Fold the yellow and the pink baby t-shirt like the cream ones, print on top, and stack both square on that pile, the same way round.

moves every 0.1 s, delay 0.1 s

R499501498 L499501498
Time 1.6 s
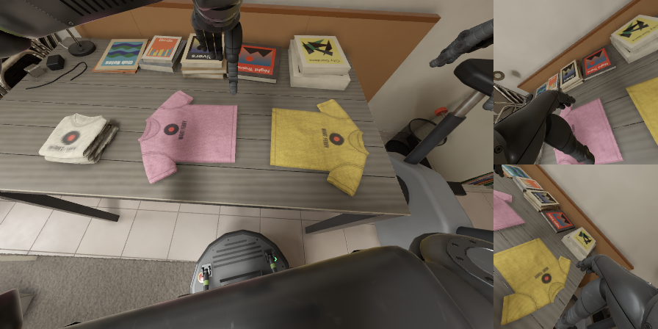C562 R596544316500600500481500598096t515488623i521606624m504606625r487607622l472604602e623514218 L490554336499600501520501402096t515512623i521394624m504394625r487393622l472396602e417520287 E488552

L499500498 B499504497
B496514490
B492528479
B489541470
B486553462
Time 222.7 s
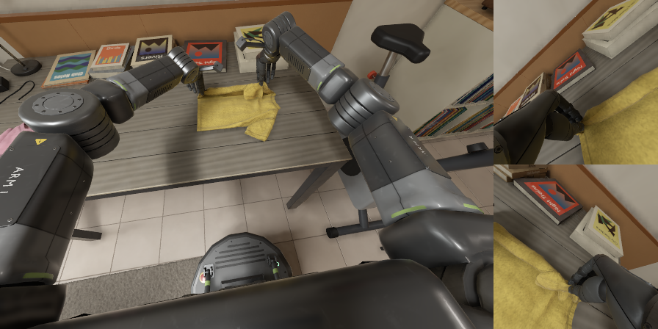C561 R514605402502599488486512598000t516544625i523555627m503549626r487547622l472549610e552560315 L452614401498599513514513402000t517460625i521446627m505451625r487453622l472451609e419556298 E491552

R500516491493500499500 L499508497498500499500
R500519495 L499509498
R499518499 L499508498
R499516503502500500500 L498506499
R498514505504500500500 L498505499501500500500
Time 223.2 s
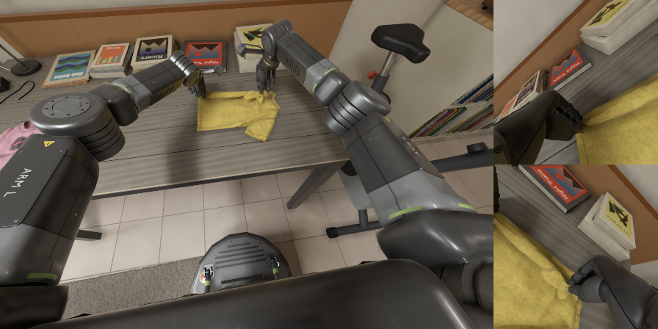C561 R515612399503598480486520597000t516544625i523555627m503549626r487547622l472549610e550562315 L452618401499599511514511402000t517460625i521446627m505451625r487453622l472451609e421558298 E491552

R498511505505500500500 L499504499
R498508504504500501500 L499503499501500501500
R498505501503500501500
R499502499 L498501497501500500500
hold
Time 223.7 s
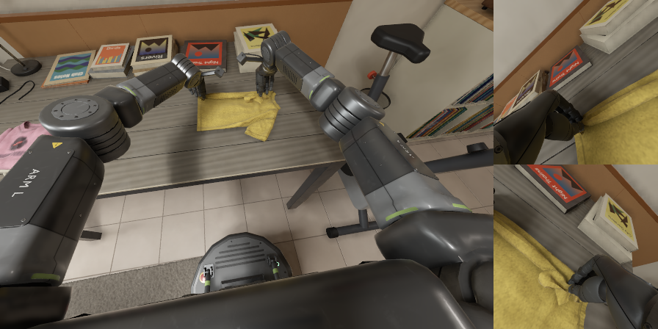C561 R514617402502599486486514598000t516544625i523555627m503549626r487547622l472549610e549565314 L452619402498599512514512402000t517460625i521446627m505451625r487453622l472451609e423559298 E491552

L498501497
hold
hold
hold
hold
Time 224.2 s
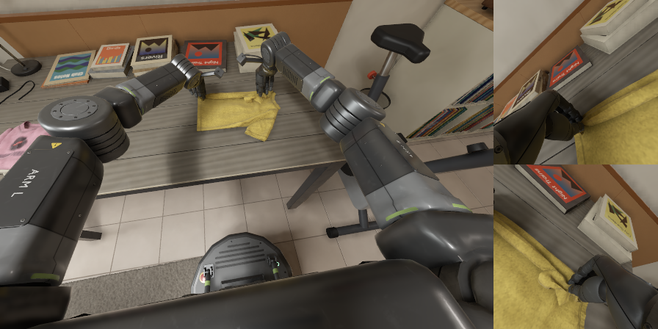C561 R514617402502599487486513598000t516544625i523555627m503549626r487547622l472549610e550565314 L452619402498599512514512402000t517460625i521446627m505451625r487453622l472451609e422559298 E491552

L500500496
hold
L499500496
hold
hold
hold
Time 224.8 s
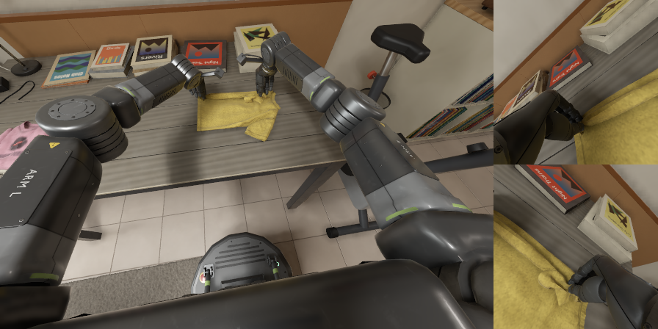C561 R514617402502599487486513598000t516544625i523555627m503549626r487547622l472549610e550565314 L452619401498599512514512402000t517460625i521446627m505451625r487453622l472451609e422559298 E491552

hold
R500501497501500500500t503531484i497480491m501492495r500502500l500503500 L499500496t502466483i498520491m500507496r500497500l499497501
R500501495t501510494i498499498m501505498r500508500l498511501e519503498 L499500495499500500500t500487493i500503498m499494499r500492500l498490501
R500502494502500500500t499484500i499514499m501517501r498527502l499523501e522503498 L499500494t498512499i499486499m500482501r498476501l498477501
R499501493503500500500t500476500i500518499m501520500r499526500l500523500e523505497 L500500493498500500500t497523500i497481499m500478501r499472501l501475500
R500502492503500500500t499469501i500518499m501522500r501518499 L499500493t498527501i498480498m501483500r501481500l502483499
R500502492503500500500t499483500i500510499m500512499r501507498l502508499 L500500493499500499500t499515500i499489499m500488499l502492499
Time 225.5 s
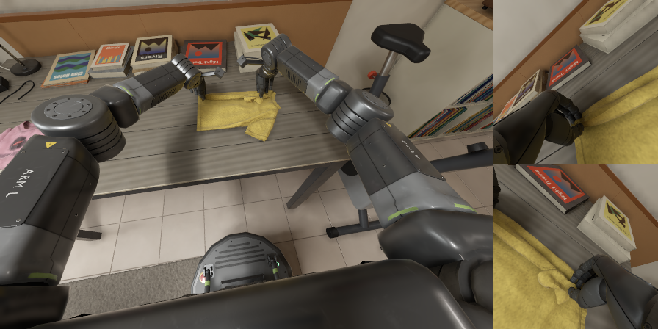C561 R515618400502600490486510599025t516529624i521570626m504567626r486572623l471572610e556566313 L453619400498599510514510401027t515473624i521431626m504433626r486428623l471427610e420558298 E491552

R500502492503500501500t499494500l501504499 L499501493499500499500t500504500i500497500m500494500l501497499
R499502492503500501500r500501500 L499500494
R499501493t500501500i500499500 L500500494498500500500e519495504
R500500493502500500500l500501500 L500499494
R500499493503500500500 L499499494499500500500
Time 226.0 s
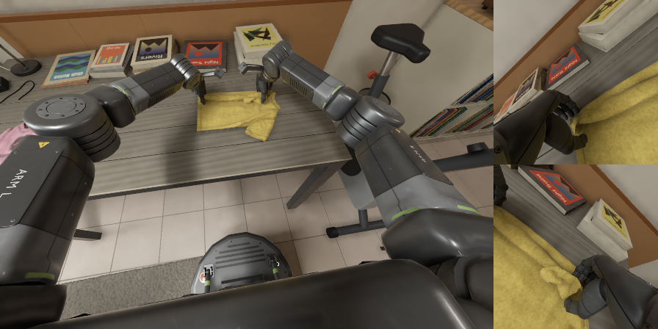C561 R515618398501600495487505599043t515518624i521576625m504576625r487576622l472577609e562568312 L453619398499600508514508401043t515482624i521425626m504424625r488425622l473423609e419557298 E491552

R500499493503500500500 L499499493499500500500
R499498494502500500500 L499498494498500500500
R499496495502500500500 L499496495
R500494496 L499493496
R499491497 L499491496
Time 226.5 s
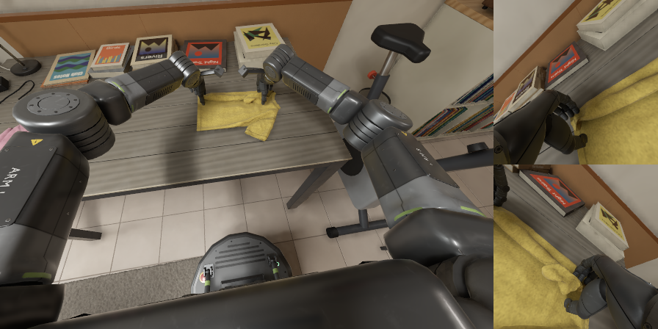C561 R515617395501600500487500599043t515518624i521575625m504576625r487576622l472578609e567569311 L453617396499600506514506401042t515482624i521425626m504424625r488425622l473422609e417555298 E491552

R499488498 L499488497
R498486498 L499487498
R499485499 L499485498
R498485499 L499485498
R499490499 L498490498
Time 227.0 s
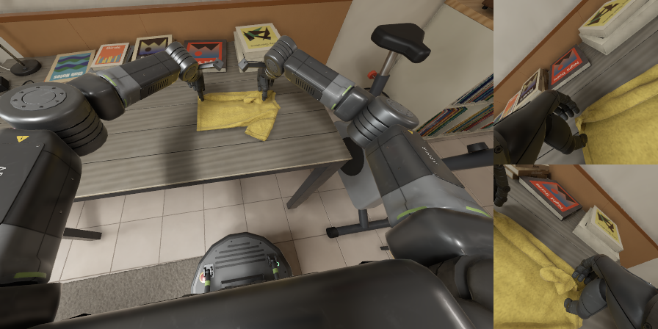C561 R515610395500600500487500599043t515518624i521575625m504576625r487576622l472578609e567566311 L453611395499600506514506401042t515482624i521425626m504424625r488425622l473422609e415552298 E491552

L499496498
R499500499
hold
hold
hold
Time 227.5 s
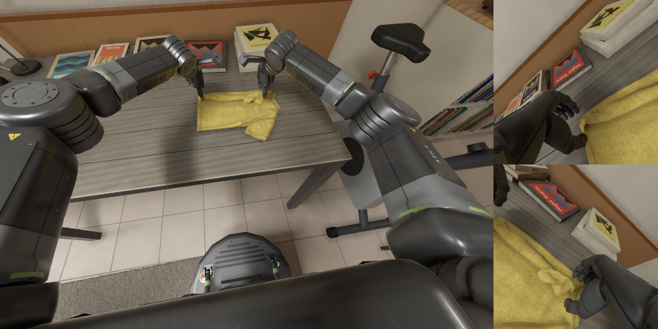C561 R515608395500600500487500599043t515518624i521575625m504576625r487576622l472578609e567566312 L453609396499600506514506401042t515482624i521425626m504424625r488425622l473422609e415551298 E491552

L498501497
R499501497 L498501496 B501500500
R499501494 L498501494 B504500500
R499501492 L499501492 B507499500
R498501490 L499501490 B509499500
R499501488 L499501487 B511498499
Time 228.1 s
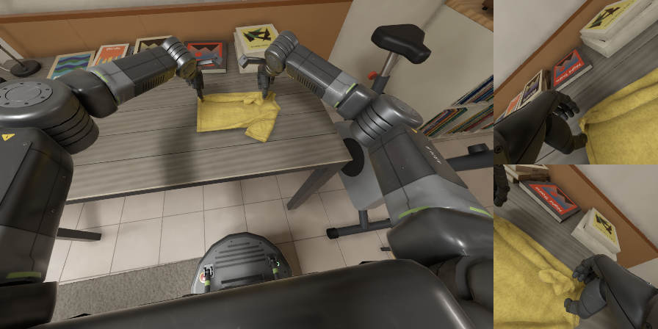C561 R515608393500600500487500599043t515518624i521575625m504576625r487576622l472578609e569566311 L453609393499600506514506401042t515482624i521425626m504424625r488425622l473422609e412551297 E491552

R499500485 L499500484 B513498499
R499500484 L499500483e504492501 B515498500
R499501483500499500500 L498501483 B515499500
R498501483 L497501483 B515498499
R498501483 L498502482 B515498499
